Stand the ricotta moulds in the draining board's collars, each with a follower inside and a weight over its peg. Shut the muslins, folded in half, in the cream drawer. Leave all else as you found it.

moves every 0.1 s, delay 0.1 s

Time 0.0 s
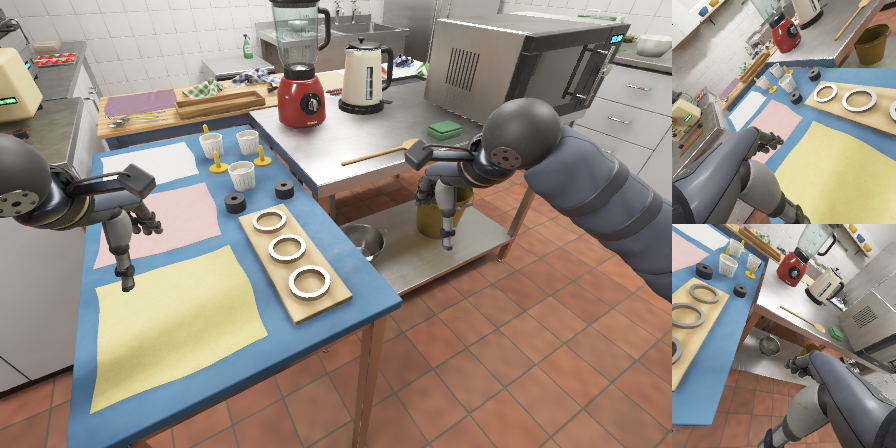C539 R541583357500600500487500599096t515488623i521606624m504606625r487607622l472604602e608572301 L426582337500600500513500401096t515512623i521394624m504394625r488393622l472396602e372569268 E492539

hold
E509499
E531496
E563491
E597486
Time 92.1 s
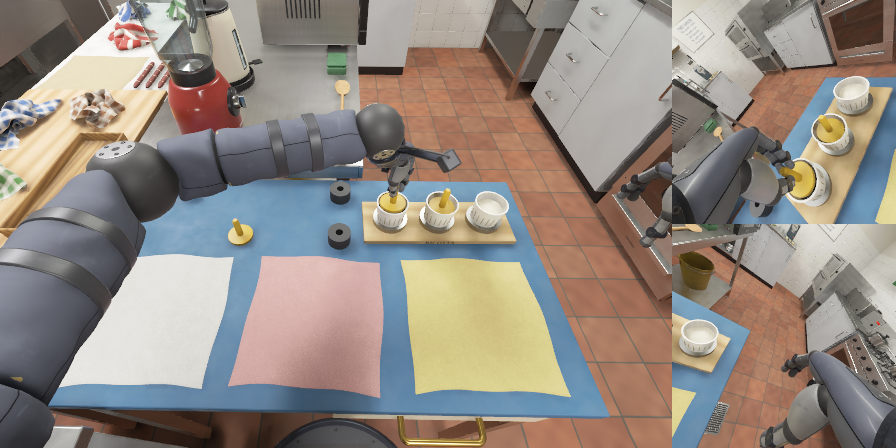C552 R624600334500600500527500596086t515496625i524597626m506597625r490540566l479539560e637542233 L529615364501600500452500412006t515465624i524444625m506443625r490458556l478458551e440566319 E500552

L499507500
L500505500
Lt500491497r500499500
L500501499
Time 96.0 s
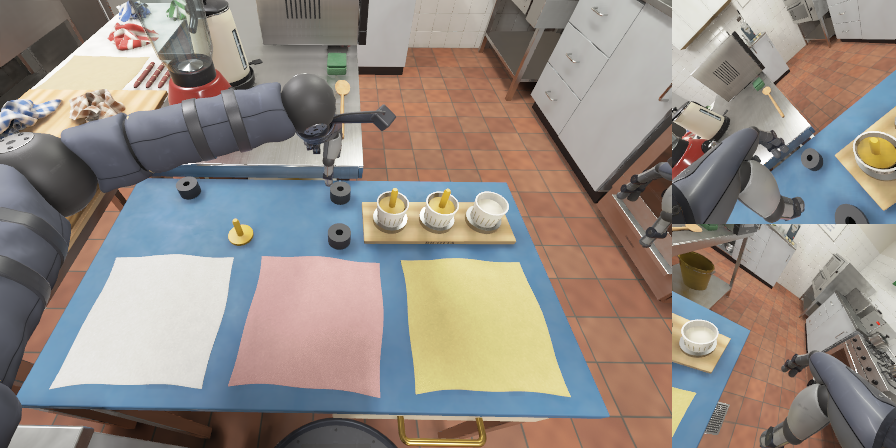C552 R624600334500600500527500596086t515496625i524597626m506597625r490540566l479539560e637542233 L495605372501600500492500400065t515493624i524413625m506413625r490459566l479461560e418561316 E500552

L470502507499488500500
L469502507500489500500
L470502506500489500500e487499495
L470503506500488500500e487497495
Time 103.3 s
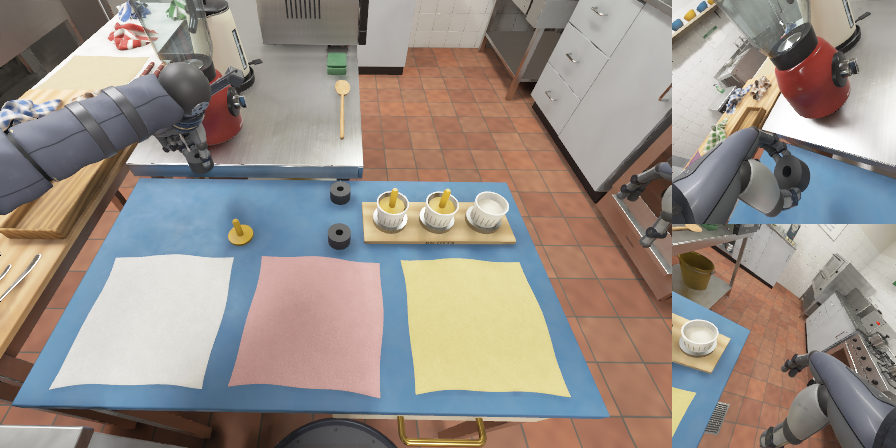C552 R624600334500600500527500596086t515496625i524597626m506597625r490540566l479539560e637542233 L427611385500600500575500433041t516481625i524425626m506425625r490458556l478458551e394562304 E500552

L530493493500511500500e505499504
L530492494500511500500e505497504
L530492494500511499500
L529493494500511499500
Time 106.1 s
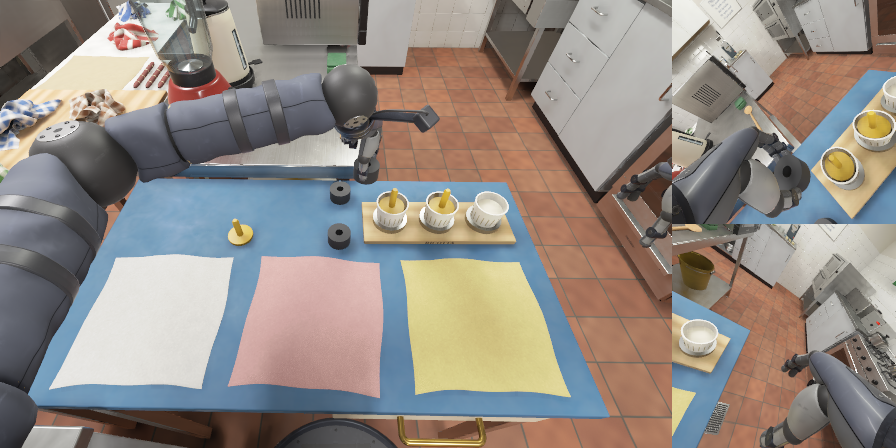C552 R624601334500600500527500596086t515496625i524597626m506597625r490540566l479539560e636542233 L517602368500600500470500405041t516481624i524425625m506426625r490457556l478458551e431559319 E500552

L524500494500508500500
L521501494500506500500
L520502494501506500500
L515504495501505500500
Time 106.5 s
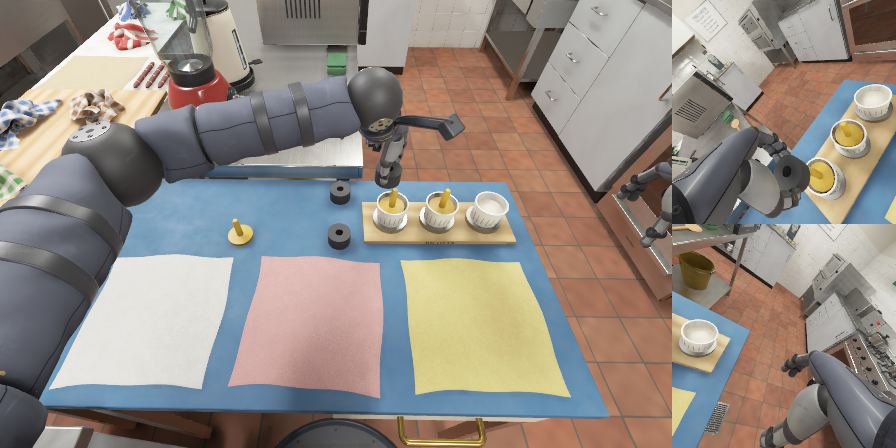C552 R624600334500600500527500596086t515496625i524597626m506597625r490540566l479539560e637542233 L525603365500600500461500408041t516481624i524425625m506426625r490457556l478458551e437560320 E500552

L511505496500504500500
L506507498e504501500
L502507500e502501500
L499504500e500501500
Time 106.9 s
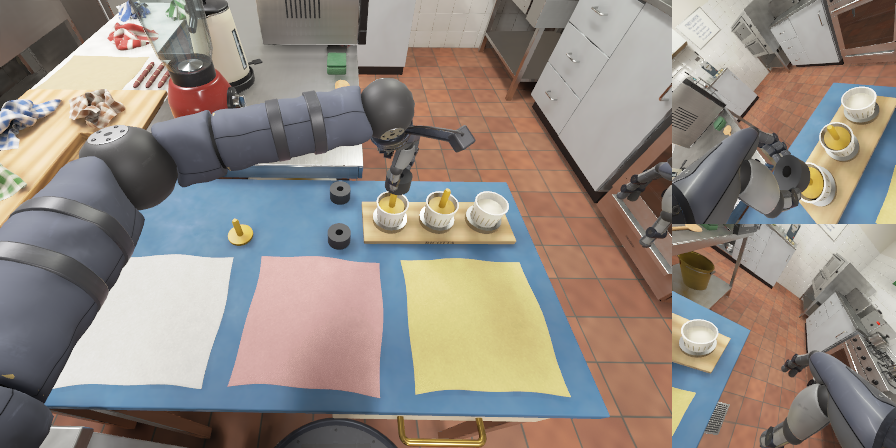C552 R624600334500600500527500596086t515496625i524597626m506597625r490540566l479539560e637542233 L529606364500600500457500410041t516481624i524425625m506426625r490457556l478458551e441561320 E500552

hold
hold
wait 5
L499499500
L498500500
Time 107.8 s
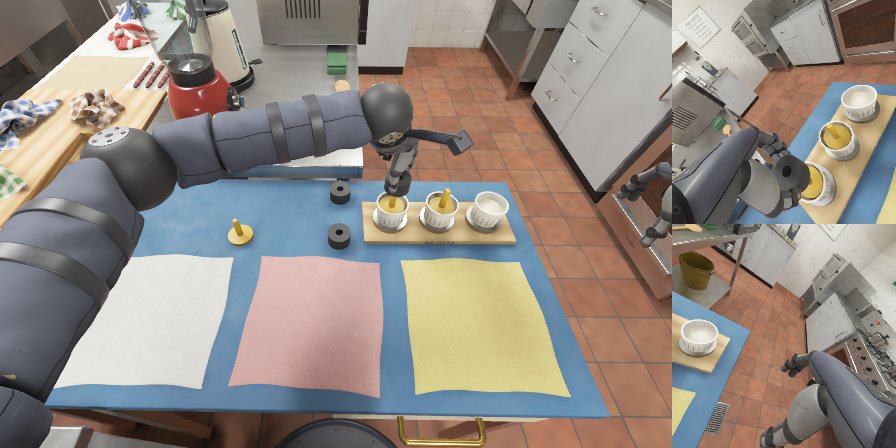C552 R624600334500600500527500596086t515496625i524597626m506597625r490540566l479539560e637542233 L529607364500600500457500410041t516481624i524425625m506426625r490457556l478458551e440561320 E500552

L498502500
L499503500t500477494i498513497
L500503500
L500502499
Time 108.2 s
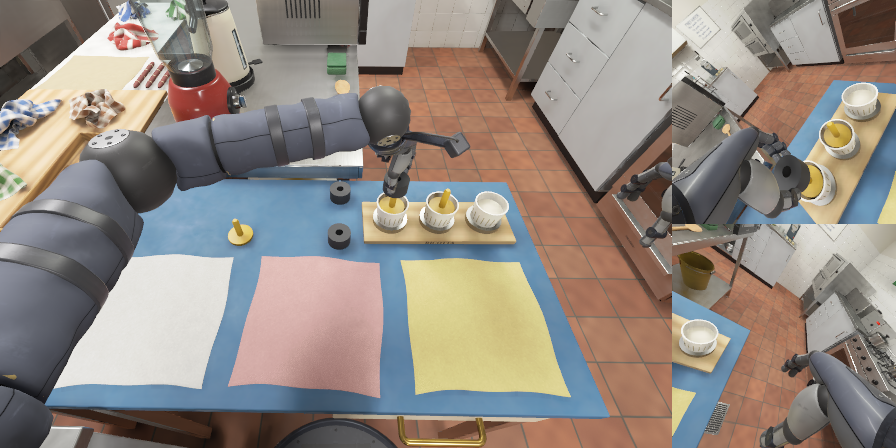C552 R624600334500600500527500596086t515496625i524597626m506597625r490540566l479539560e637542233 L529608365500600500457500410041t515482624i524425625m506426625r490457556l478458551e440562319 E500552

L500503499
L500503499
L500505500
L500508499t503476495m500510498
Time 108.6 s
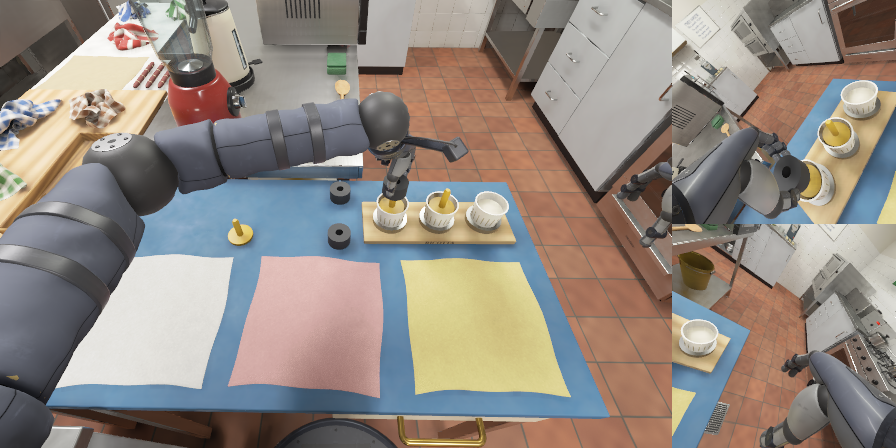C552 R624600334500600500527500596086t515496625i524597626m506597625r490540566l479539560e637542233 L529610365500600500457500410041t514482624i524425625m506426625r490457556l478458551e440563319 E500552

L500510499
L500510500
L499510500
L499510499
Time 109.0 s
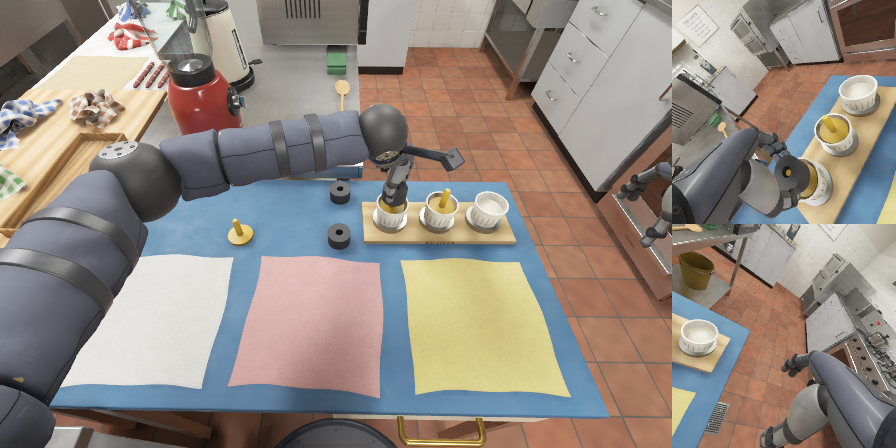C552 R624600334500600500527500596086t515496625i524597626m506597625r490540566l479539560e637542233 L529615365500600500457500410041t515481624i524425625m506425626r490457556l478458551e440566319 E500552

L499509499
L500508500
L500506500
L500504500
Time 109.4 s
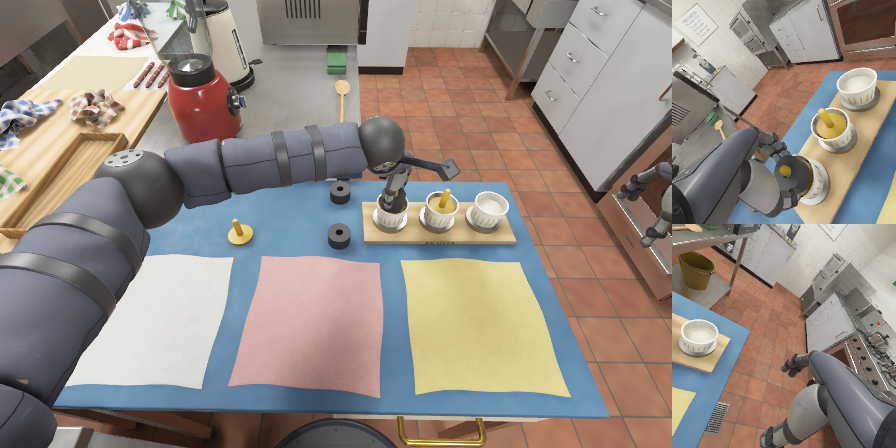C552 R624600334500600500527500596086t515496625i524597626m506597625r490540566l479539560e637542233 L529620365500600500457500410041t515481624i524425625m506426626r490457556l478458551e441569318 E500552

hold
L500500499
hold
hold
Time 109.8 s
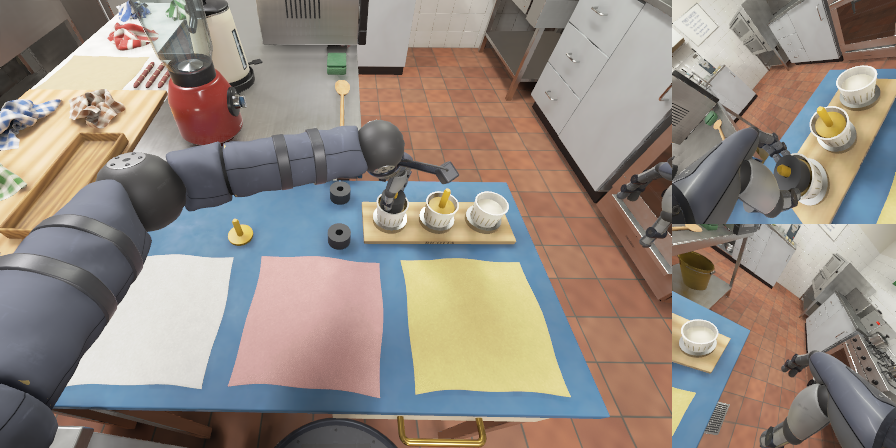C552 R624600334500600500527500596086t515496625i524597626m506597625r490540566l479539560e637542233 L529621365500600500457500410041t515481624i524425625m506426626r490457556l478458551e441569318 E500552

L499500500t502482496i498510498m500508498
Lt501494499i499503499m500503499
Lt500501500i500499500m500499500
Lt500502500i500498500m500498500
Lt500503500i500497500m500497500
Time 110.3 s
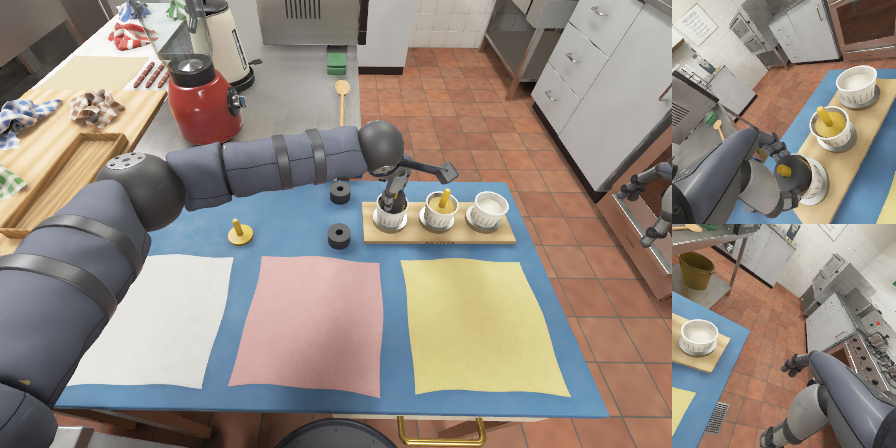C552 R624600334500600500527500596086t515496625i524597626m506597625r490540566l479539560e637542233 L529621365500600500457500410044t515483624i523424625m506425626r490457556l478458551e440569318 E500552

Lt500504500i500496500m500496500
Lt500511500i500489500m500489500r500502504l501502502
Lt500509500i500492500r500501504l500501503
Lt500505500r500502507l500502506
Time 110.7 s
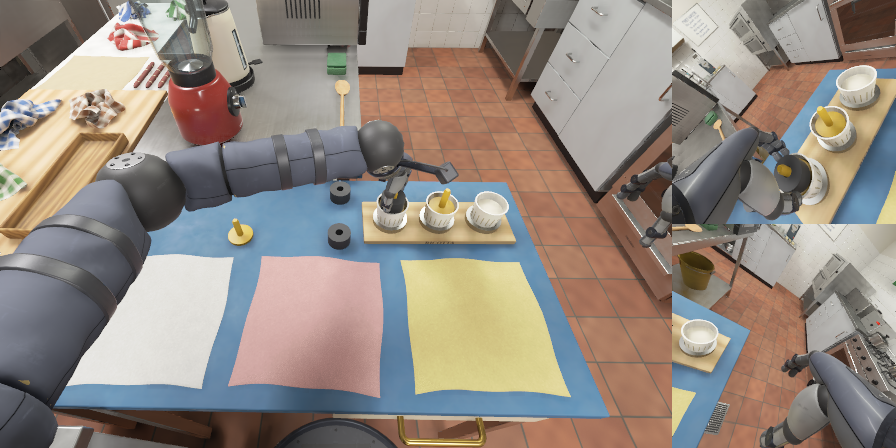C552 R624600334500600500527500596086t515496625i524597626m506597625r490540566l479539560e637542233 L529621365500600500457500410056t515489625i523418625m506419626r490458557l478459552e440569318 E500552

Lr500501505
Lr500500504l500500503
Lr500500502l501500502
Lr500500502
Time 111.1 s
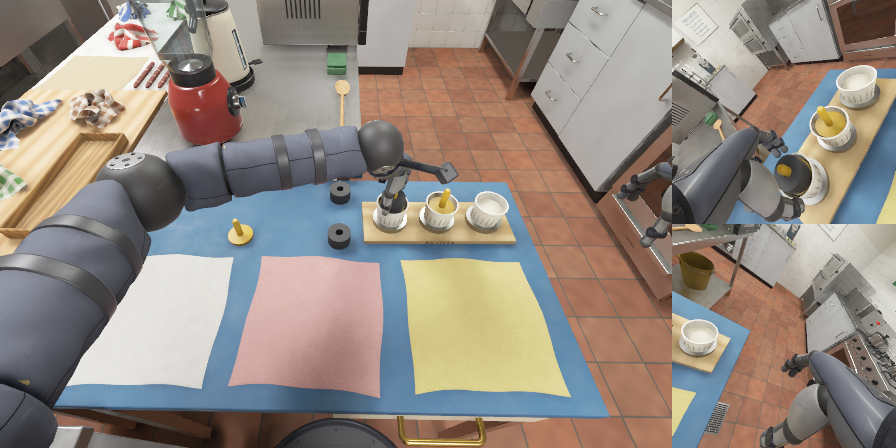C552 R624600334500600500527500596086t515496625i524597626m506597625r490540566l479539560e637542233 L529621365500600500457500410066t515494624i523413625m506412626r490459564l478460558e440569318 E500552

hold
Lr500500501l500500501
R498500500t500503500i500496500m500496500 L500499500
R493499501500499500500t500511500i500489500m500488500 L500495500
R487498501500498500500t500511500i500489500m500488500 L500489500e499491502
R480498502500497500500t500510500i500489500m500488500 L500483499
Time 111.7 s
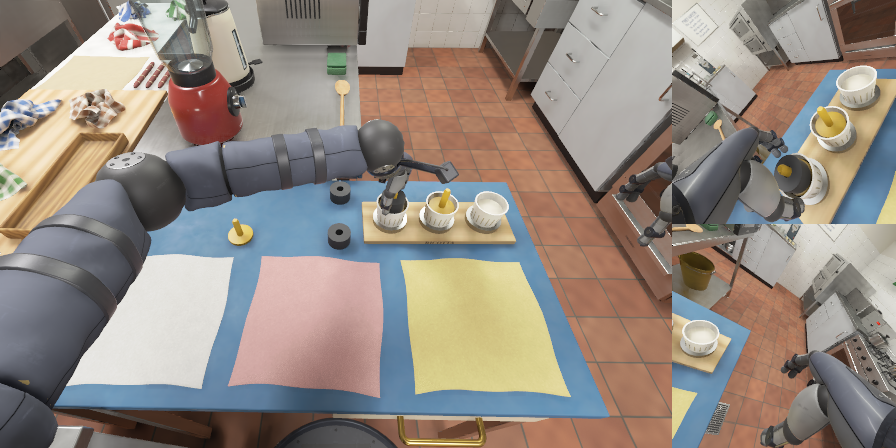C552 R623600334500600500526500596076t515501625i524592626m506592625r490540566l479539560e637542233 L529620365500600500457500410066t515494625i523413625m506412626r490460566l478461559e440569318 E500552

R474497503500496500500t500510500i500489500m500488500 L499479499
R468497504501496500500t500510500i500490500m500495500 L496476499
R463497504500495500500t500509500i500495500m500495500 L491475498500499500500
R459497505500494500500t500500499 L481479496500498500500
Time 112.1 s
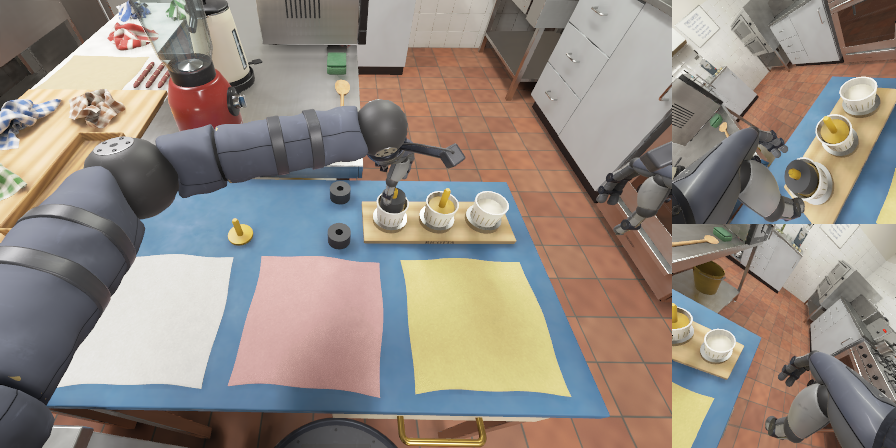C552 R612599336500600500522500598048t515514625i524577626m506578626r490540566l479539560e637546236 L528611364500600500457500410066t515494625i523413625m506412626r490460566l478461560e439564319 E500552

R457497506500494500500t500504499i500496499m500494499r500500498l500501498 L471484494500496500500
R456497505500494500500t500501500i500498500m500499500r499500500l500500499 L466490492500495500500e469492497
R457497505500494500500t500506500i500497500m500498500r500500499 L465492492500496500500
R458499505500494500500t500501500i500501500m500501500r500500501l501500501 L464495492499496500500
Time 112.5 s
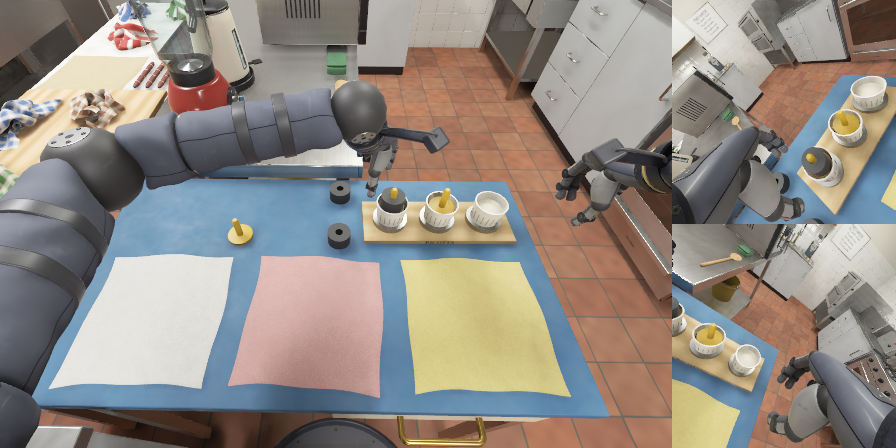C552 R595598338500600500513500599039t515519624i524573625m506573625r490540565l478539559e637554246 L518604362500600501462501408066t515494625i523413625m506412626r490460566l478461560e429560319 E500552

R458500505500494500500 L465497491499496500500
R458500505500493500500t500498500e489520532 L465498491499496500500
R458500504500493500500e487518532 L464498492500496500500
R458500504500493500500e485517533 L464498492500496500500
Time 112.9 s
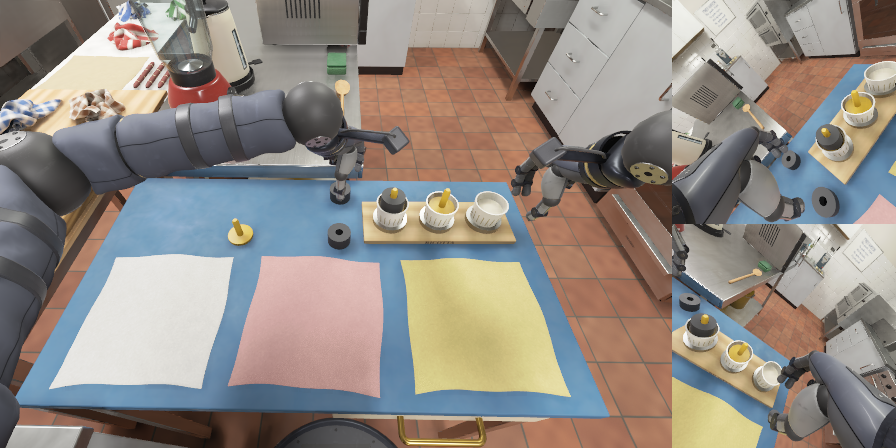C552 R577598340500600500504500600039t515520624i524574625m506574625r490540566l479539560e633564259 L503603358500600500467500406066t515494625i523413625m506412626r490460566l478461560e415560315 E500552

R458501504500493500500 L464498492500496501500
R458501504500493500500 L464499492499496501500
R459502504500493500500 L465499493499496500500
R459502504500493500500 L464499492500496500500e472497482
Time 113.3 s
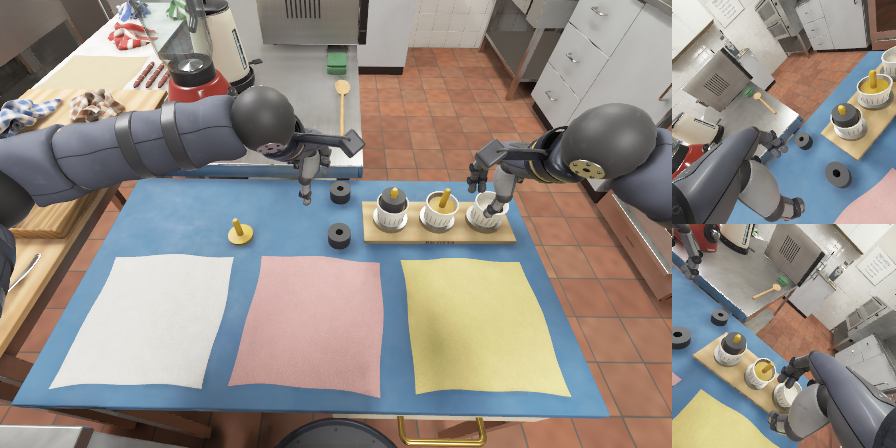C552 R559598342500600500493500600040t515519624i524574625m506574625r490540566l479539560e626571274 L487602355500600500473500404066t515494625i523413625m506412626r490460566l478461560e402560310 E500552

R459502504500493500500 L464498492500496500500e473495481
R459502503500493500500 L464499492500496500500e473497479
R459503503500492500500 L465499492500496500500e474497478
R459502504500492501500 L464499492500496500500
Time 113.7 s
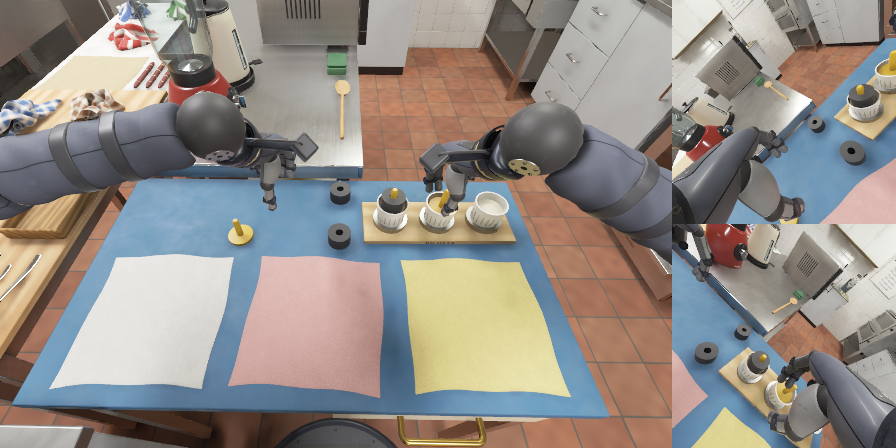C552 R541599344500600500483500599040t515519624i524574625m506574625r490540566l479539560e615577287 L472601352500600500479500402066t515494625i523413625m506412626r490460566l478461560e390559301 E500552

R460503504500493501500 L464499492499496500500
R460503504500493500500 L464499492499496500500
R459504504500493500500 L464499492500496501500
R459504503500493500500 L464499492500496501500
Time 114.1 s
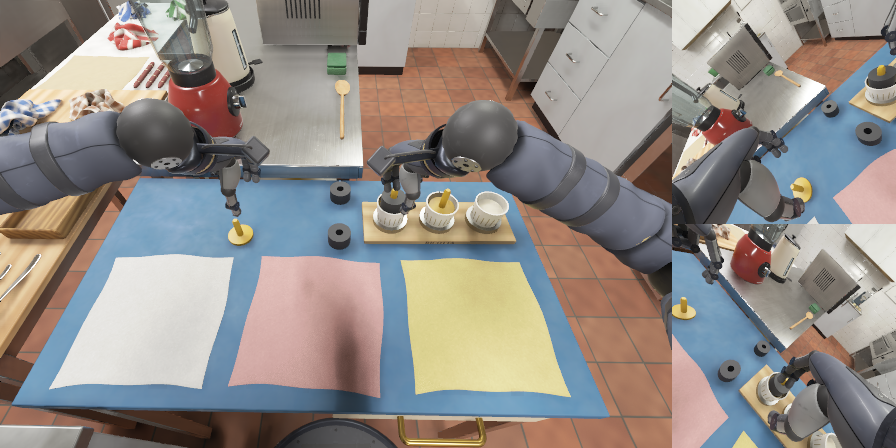C552 R524600346500600500472500596040t515519624i524574625m506574625r490540566l479539560e603580297 L457601349500600500485500401066t515494625i523413625m506412626r490460566l478461560e379558290 E500552

R460504503501492500500 L465499492500496500500
R460504504501492500500e471500516 L464499491500496500500
R460505504500493501500e470500515 L464500491500496500500
R460505504500493501500e469501513 L464500491500496500500
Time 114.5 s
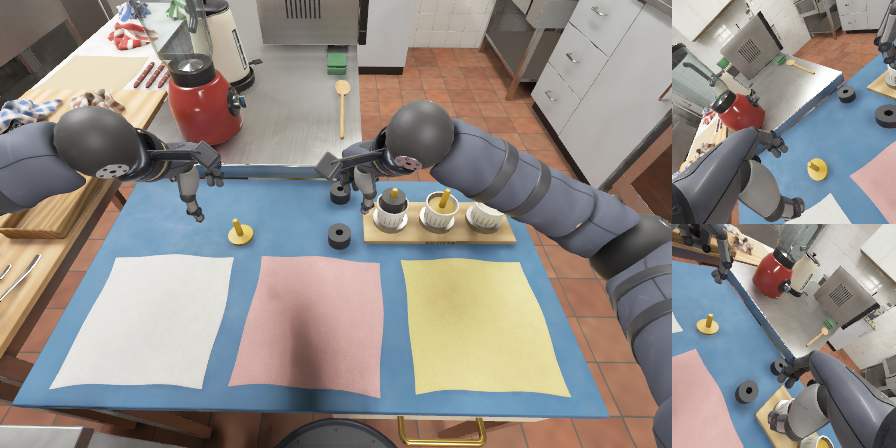C552 R507602347501600500461500592040t515519624i524574625m506574625r490540566l479539560e590582305 L441601345500600500491500400066t515494625i523413625m506412626r490460566l478461560e370557277 E500552

R459506504500493500500e468502512 L464500491500497500500
R459506504500493500500e468501510 L464499491500497500500
R459507504500493500500e469502508 L464499491499497500500
R460506504501493501500e468500507 L464499491500497500500
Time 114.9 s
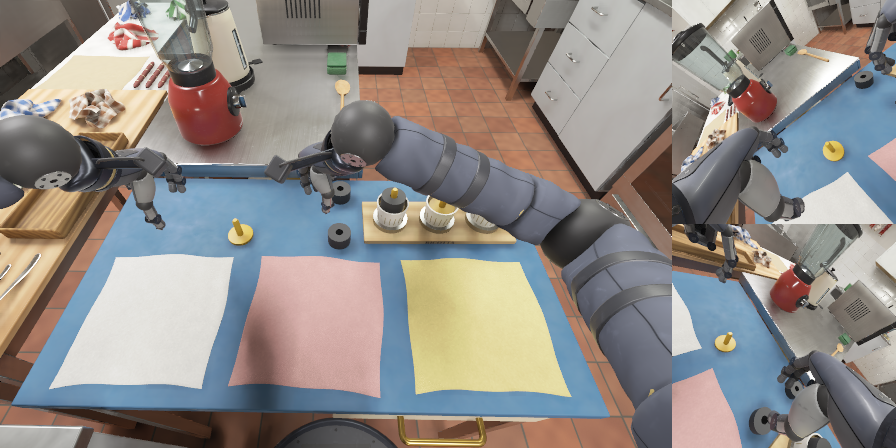C552 R489605349501600499452501588040t515519624i524574625m506574625r490540566l479539560e576582311 L426601342500600500496500400066t515494625i523413625m506412626r490460566l478461560e364554263 E500552

R460507504501493501500 L465500491500497500500
R460508505501494500500 L465500491500497500500
R459509506500494500500 L466500490500497500500
R460510505500494501500 L467500490500497500500
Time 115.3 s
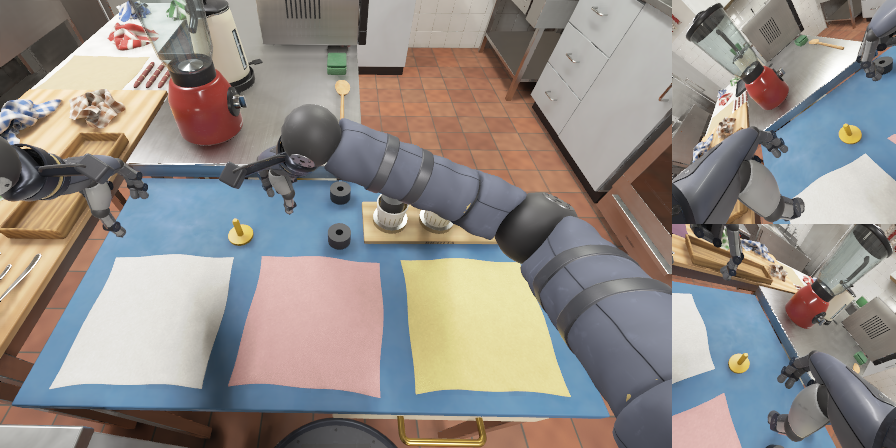C552 R472608352500600500444500583040t515519624i524574625m506574625r490540566l479539560e561582313 L410600338500600500500500400066t515494625i523413625m506412626r490460566l478461560e360552250 E500552

R461510505500494501500e468496501 L469501491500497500500
R465513505500495500500e471488503 L472501492
R469516506501496500500e475483504 L475502492500498501500
R475519505501497501500e482484503 L477503492
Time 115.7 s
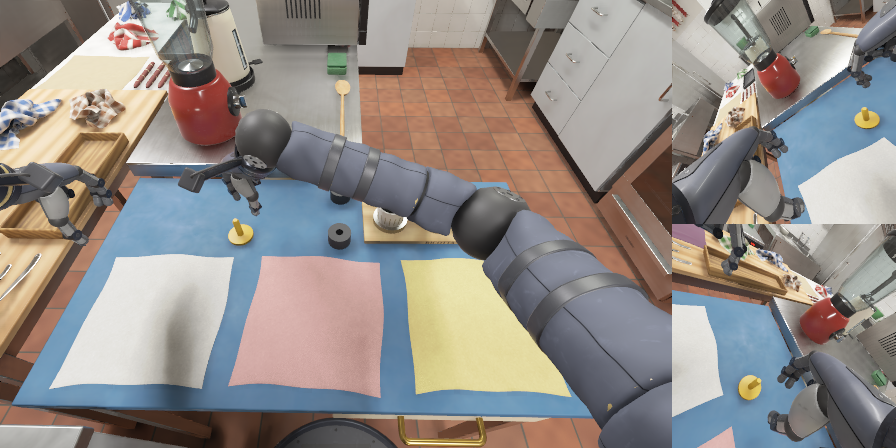C552 R455613354501600499437501577040t515519624i524574625m506574625r490540566l479539560e547579314 L397601334501600500504500400066t515494625i523413625m506412626r490460566l478461560e360549239 E500552

R480520504500498501500e485486502 L479503492500499500500
R489522502500499501500e491490502 L482502493500499500500
R496522501e497496501 L484502494
R500521501e500502499 L486502495499499500500
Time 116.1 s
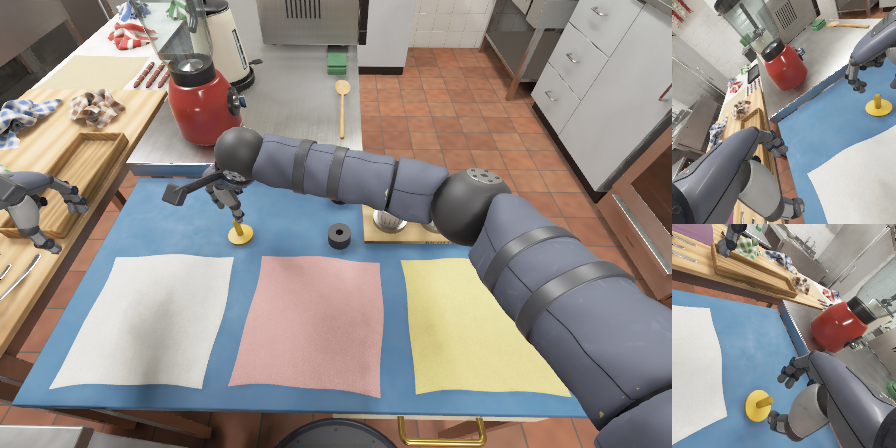C552 R446623356500600500434500575040t515519624i524574625m506574625r490540566l479539560e541573315 L387602331500600500506500400066t515494625i523413625m506412626r490460566l478461560e360547231 E500552

R501518500 L488502496
R501514499 L490501497500499500500
R500511500 L493501497
R500506500 L496500498
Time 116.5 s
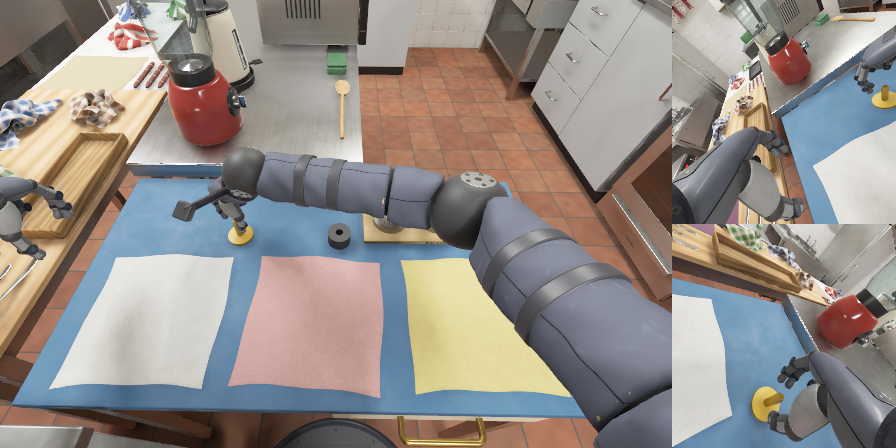C552 R446629356500600500434500575040t515519624i524574625m506574625r490540566l479539560e540575315 L382603329500600500507500400066t515494625i523413625m506412626r490460566l478461560e360547228 E500552

hold
hold
R501500500
hold
hold
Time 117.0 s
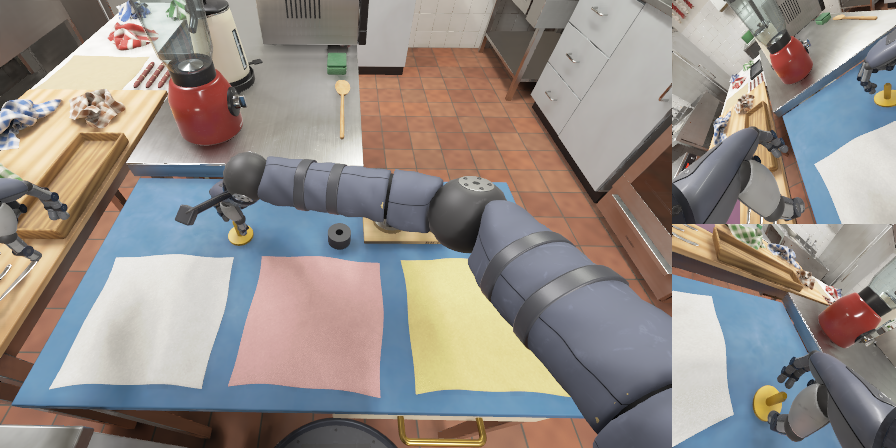C552 R446631356500600500434500575040t515519624i524574625m506574625r490540566l479539560e540576314 L381603329500600500507500400066t515494625i523413625m506412626r490460566l478461560e360547228 E500552

L501500500
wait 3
Rt500505500i500496500m500495500
hold
Ri500496500m500495500
Rt500504500i500496500m500495500
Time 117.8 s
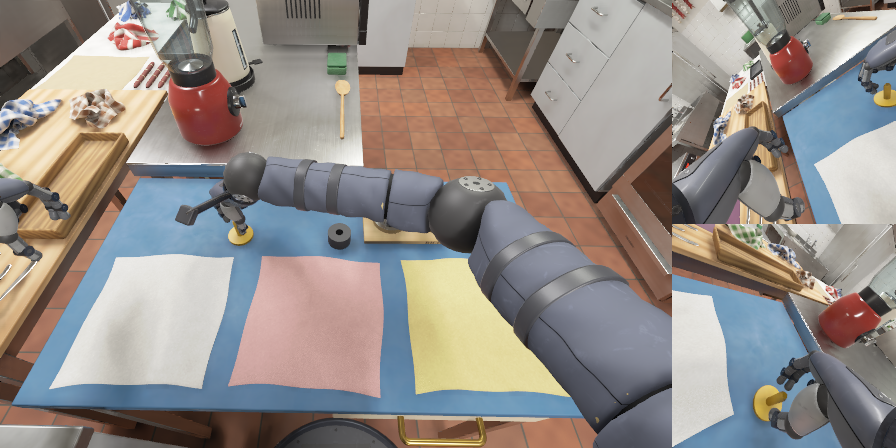C552 R446631356500600500434500575032t515523624i524571625m506570625r490540566l479539560e540576314 L381603329500600500507500400066t515494625i523413625m506412626r490460566l478461560e360547228 E500552

Ri500496500m500495500
Rt500503500i500496500m500495500
Rt500504500i500496500m500495500
Ri500496500m500495500
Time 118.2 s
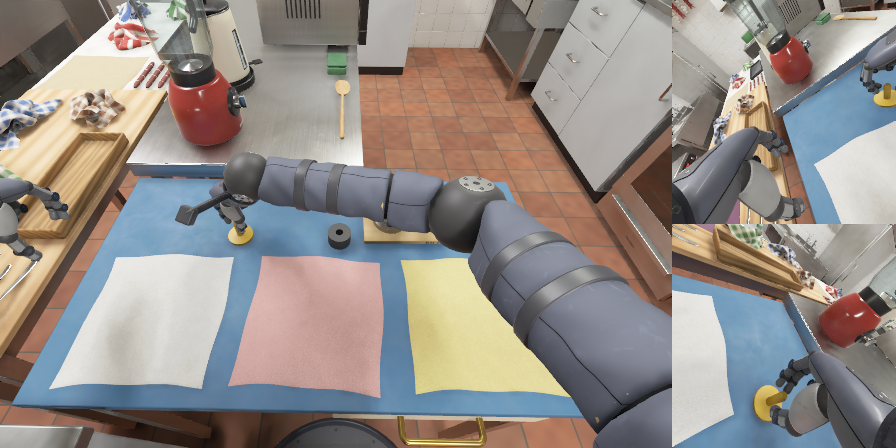C552 R446631356500600500434500575023t516527624i524566625m506564625r490540566l479539560e540576314 L381603329500600500507500400066t515494625i523413625m506412626r490460566l478461560e360547228 E500552

Rt499504500i500496500m500495500
Rt499504500i500495500m500495500
Rt500504500i500495500m500495500
Rt500504500i500495500m500495500
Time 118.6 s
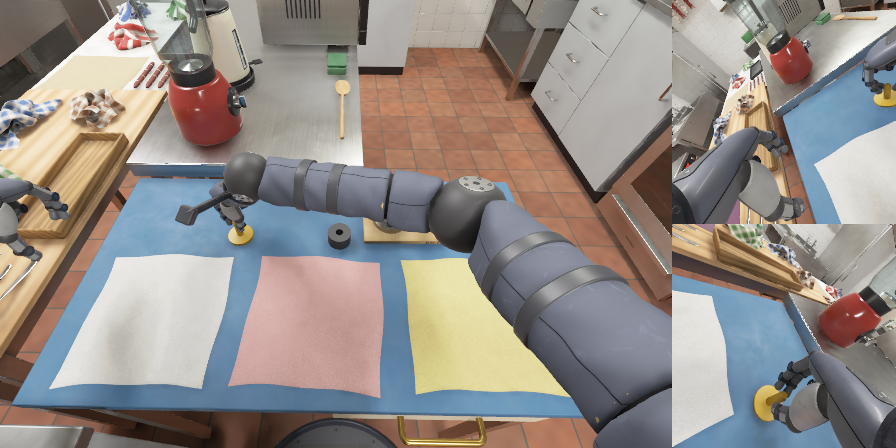C552 R446631356500600500434500575012t515532624i524560625m506557625r490540566l479539560e540576314 L381603329500600500507500400066t515494625i523413625m506412626r490460566l478461560e360547228 E500552

Rt500502500i500495500m500495500
Rt500499500i500495500m500500499
Ri500495500m500501499
Rt500504499i499499499m500497499
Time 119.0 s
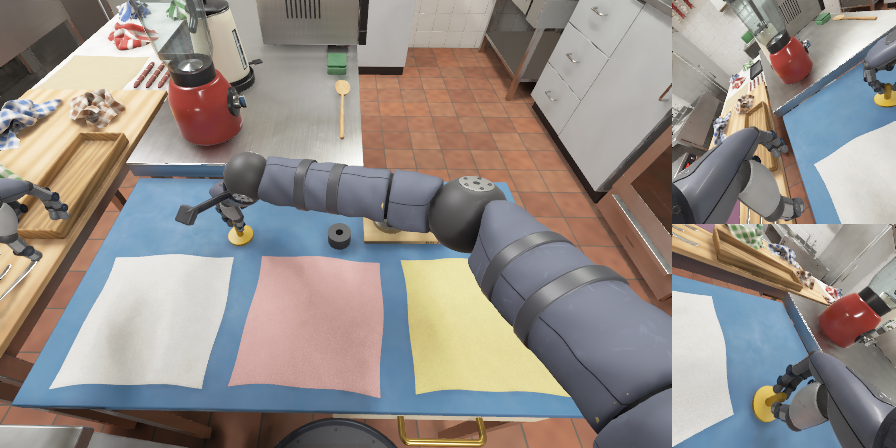C552 R446631356500600500434500575009t515531625i524555626m506555625r490540566l479539560e540576314 L381603329500600500507500400066t515494625i523413625m506412626r490460566l478461560e360547228 E500552

Rt501510498i499498499m500494499r500500498l500500499
Rt501509498i499500499m500495499r500500497l500500497
Ri499498499r500500497
Rt500509498i499497499m499495498r500500497l501500497
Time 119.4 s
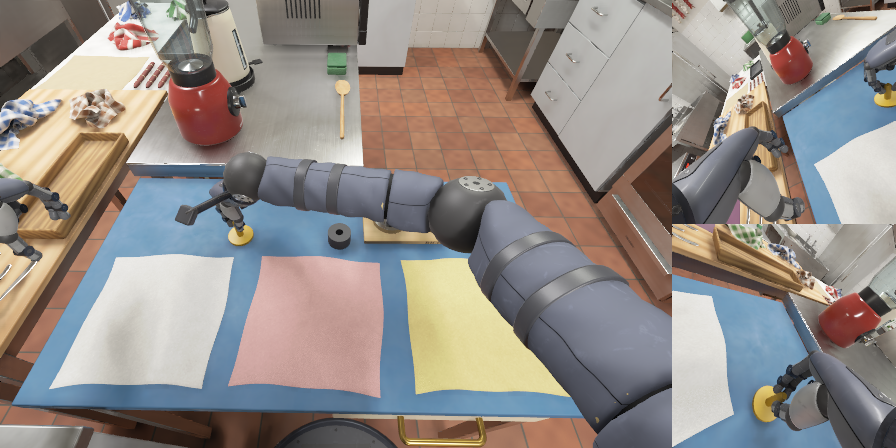C552 R446631356500600500434500575007t515533625i524556625m507554626r490540564l479539558e540576314 L381603329500600500507500400066t515494625i523413625m506412626r490460566l478461560e360547228 E500552

Rt500509497r500500497
Rr500500497l501501498
Ri499496498m500495497r500500497l500500498
R500496500
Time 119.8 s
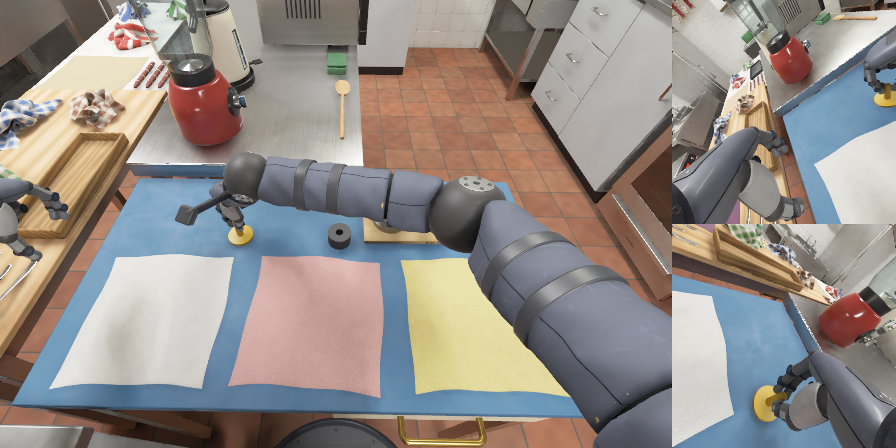C552 R446631356500600500434500575006t515534624i523555626m506554626r490540560l479540555e540576314 L381603329500600500507500400066t515494625i523413625m506412626r490460566l478461560e360547228 E500552

R500490500t500509498r500501498l500500498
R500482500
R500476500
R505471500r500501498l500501499
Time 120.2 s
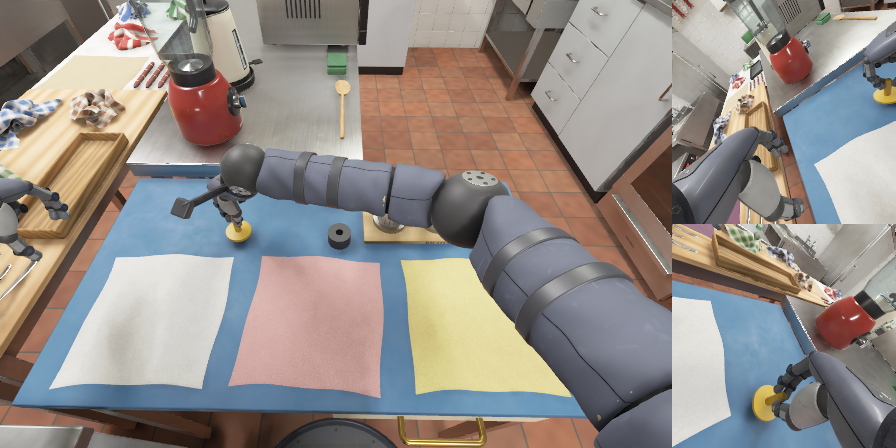C552 R446626356500600500434500575006t515533625i523555625m507554625r490541558l479540553e540574315 L381603329500600500507500400066t515494625i523413625m506412626r490460566l478461560e360547228 E500552

R513468500500502500500
R522469499500503500500e522479508
R530473499500504500500e529477508
R536478500500505500500i500497499m499494497r499501499l500501500 L501500500
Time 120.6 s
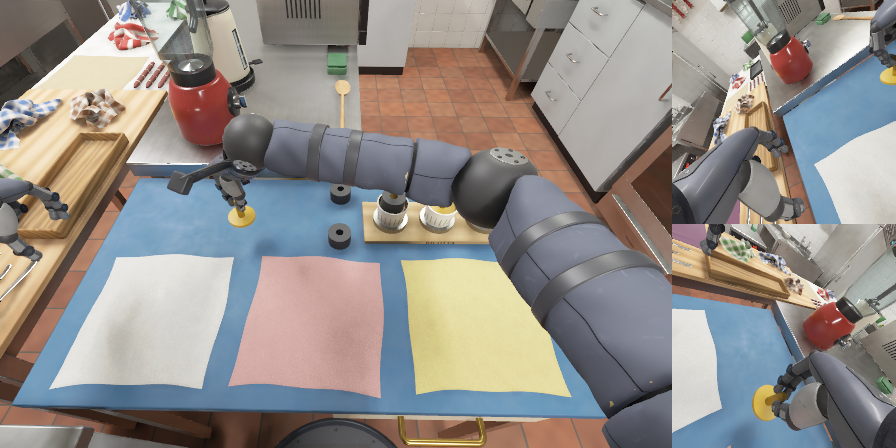C552 R453613356500600501436499577006t515533625i523555625m507554625r490542557l478541552e546568317 L381603329500600500507500400066t515494625i523413625m506412626r490460566l478461560e360547228 E500552

R538482500499506500500
R538484500499506500500t500511497i499496499l500501499
R538487500500506499500t500512496m500493497
R539488500500506499500i499495499
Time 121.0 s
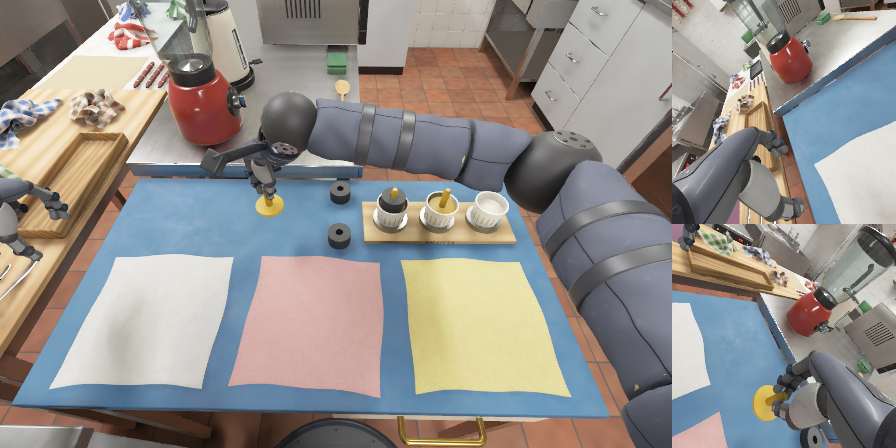C552 R469605356499600500443500582006t515534625i524555625m506554625r490543556l478542551e561563319 L381603329500600500507500400066t515494625i523413625m506412626r490460566l478461560e360547228 E500552

R540489500499507500500r500501500e533491496
R540490501499507500500i499495498m499492496
R540491501500506499500
R539492502500506499500
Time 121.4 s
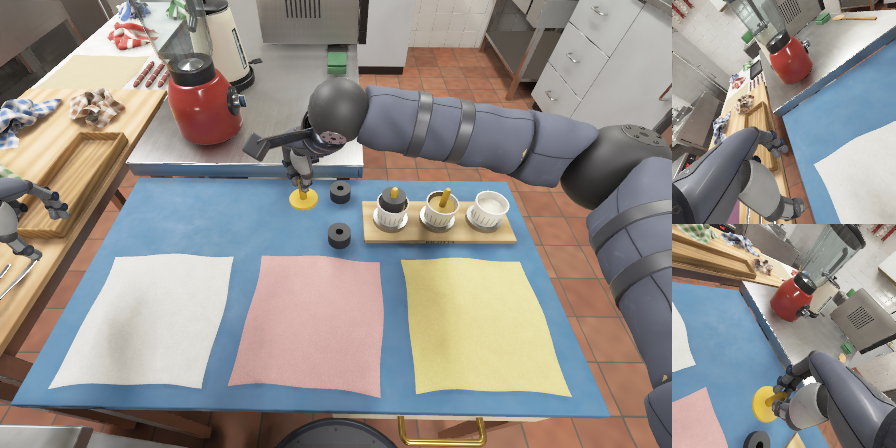C552 R488600356500600500452500588005t515534624i524555625m506554625r490543556l478542551e579559316 L381603329500600500507500400066t515494625i523413625m506412626r490460566l478461560e360547228 E500552

R540493502500507500500t499510497i499496499m499493497
R540494502500507500500
R540495502499507500500
R539496502499507500500e528496486
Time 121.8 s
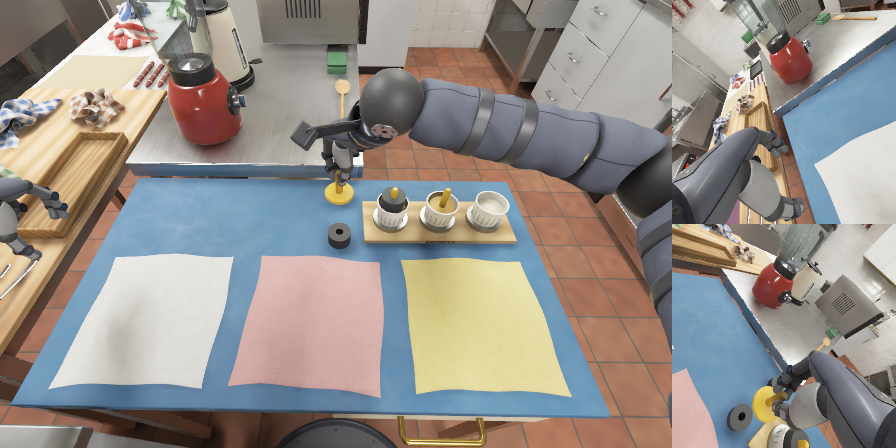C552 R503598356500600501460499592005t515534624i524555626m505554626r490543556l478542551e589559312 L381603329500600500507500400066t515494625i523413625m506412626r490460566l478461560e360547228 E500552

R539496502500507500500e527494485
R540497502500507499500
R540498502500507499500
R540499503500507500500
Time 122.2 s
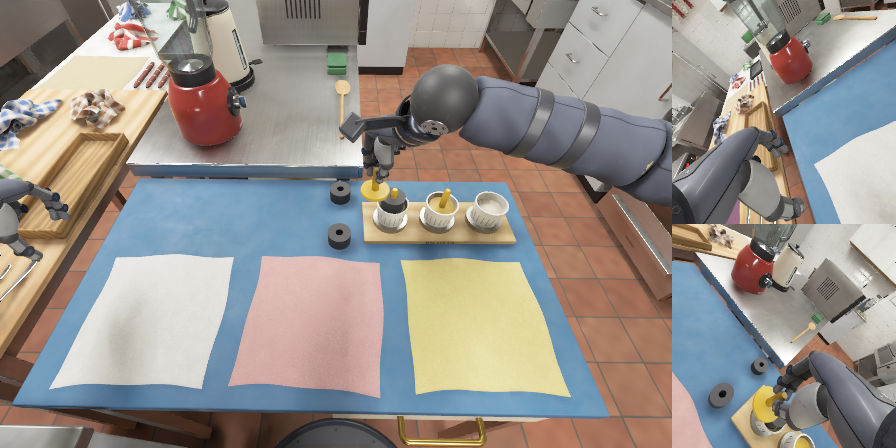C552 R520597357500600500470500596005t515534624i524555626m505554626r490543556l478542551e601557305 L381603329500600500507500400066t515494625i523413625m506412626r490460566l478461560e360547228 E500552

R540500503500507500500
R539500503500508500500t500511497i499495498m500493496
R539500503500508500500
R539500503500508500500e520496480
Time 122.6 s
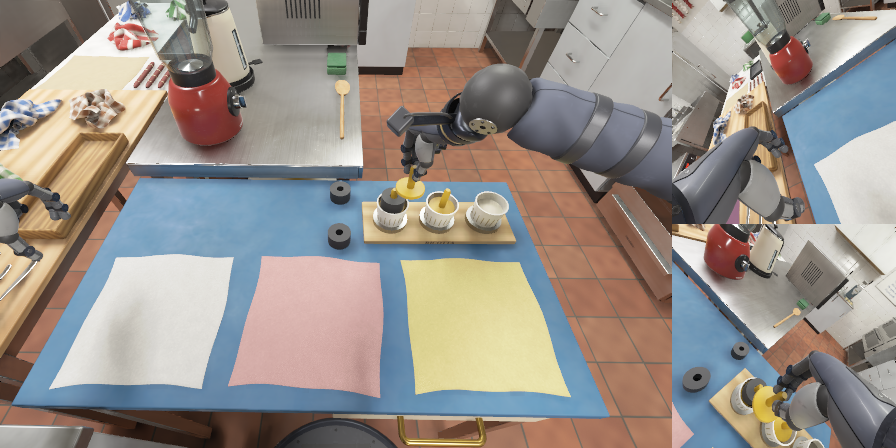C552 R536597358500600500481500598005t515534624i524555625m506554625r490543556l478542551e611558297 L381603329500600500507500400066t515494625i523413625m506412626r490460566l478461560e360547228 E500552

R539501503499507499500e519495480
R539501504500507499500e516497481
R539501504500508500500e516498480 Le500502501
R539501504500508500500
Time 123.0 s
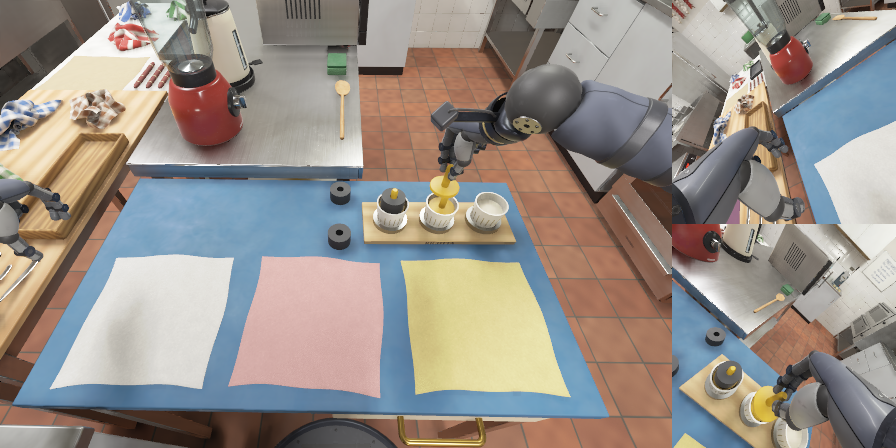C552 R553597360500600500492500600005t515534624i524555625m506554625r490543556l478542551e619557288 L381603329500600500507500400066t515494625i523413625m506412626r490460566l478461560e360547228 E500552

R538501505500507500500
R536503505500506500500
R533505504500506500500
R530508504500505500500
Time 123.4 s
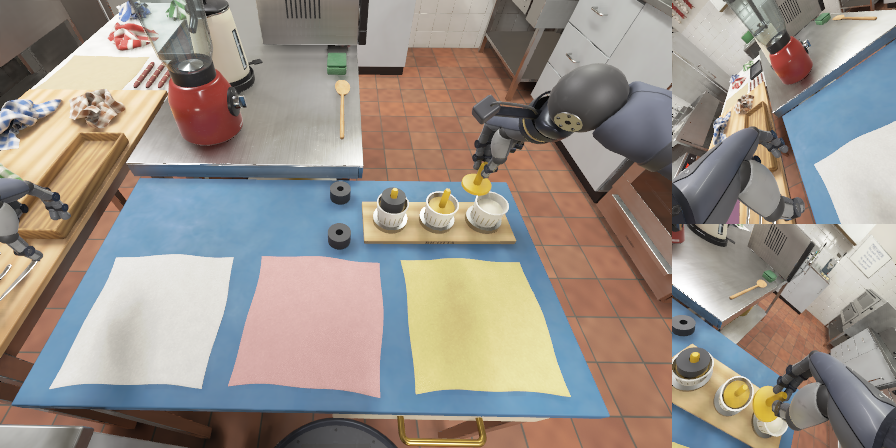C552 R569598362500600500502500600005t515534624i524555625m506554625r490543556l478542551e625556280 L381603329500600500507500400066t515494625i523413625m506412626r490460566l478461560e360547228 E500552

R526510504500504500500
R522513504500504499500
R518515503
R512516502500502500500
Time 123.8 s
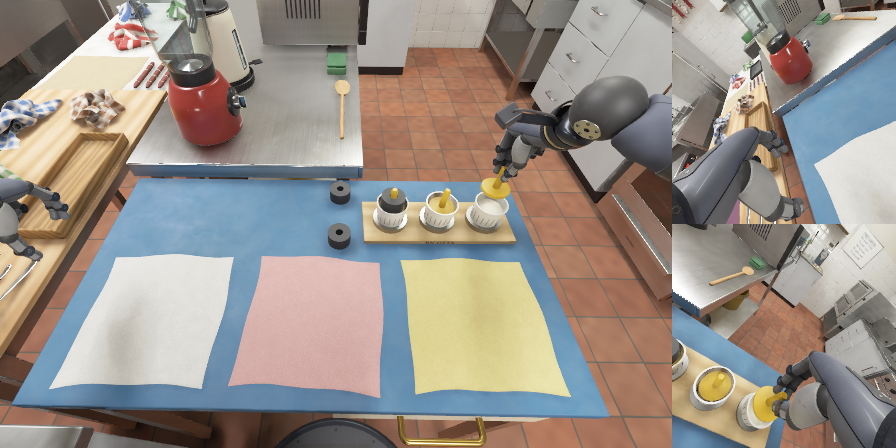C552 R580603363500600500509500600005t515534624i524555625m506554625r490543556l478542551e628557275 L381603329500600500507500400066t515494625i523413625m506412626r490460566l478461560e360547228 E500552

R506516501
R502514500
R500512500
R500508500
